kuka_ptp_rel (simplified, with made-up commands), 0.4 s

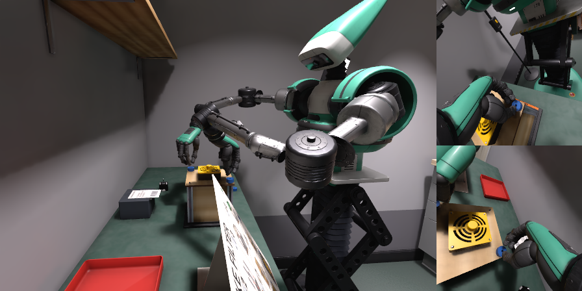R joints 98 47 -104 99 91 -45 4, 521 -100 199, -1 -2 -100, 67 74 -2, 11, tips 15 34 124, 23 59 125, 6 61 125, -10 40 66, -21 39 59. L joints 65 33 -63 97 105 -92 -69, 378 38 200, -1 0 -100, 65 76 0, 10, tips 15 -34 124, 24 -60 125, 7 -58 125, -10 -40 66, -21 -39 59. Torso joints 366. Base. Camera 473 798 450, -7 -98 -21, -100 7 0

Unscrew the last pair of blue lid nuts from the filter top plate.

R: PTP_REL {A1 -0.66, A2 -0.22, A3 -0.15, A4 -0.31, A5 -0.48, A6 0.57, A7 0.02}
R: GRIP(4.6)
R: SET_thumb({thumb_x -0.2, thumb_y 2.3, thumb_z -0.2})
R: SET_index({index_x 0.0, index_y -1.6, index_z -0.4})
R: SET_middle({middle_x 0.1, middle_y -2.5, middle_z -0.4})
L: PTP_REL {A1 -0.56, A2 0.02, A3 -0.30, A4 0.00, A5 -0.69, A6 0.54, A7 -0.46}
L: GRIP(7.8)
L: SET_thumb({thumb_x 0.0, thumb_y 1.3, thumb_z 1.0})
L: SET_index({index_x 0.1, index_y 1.6, index_z -0.1})
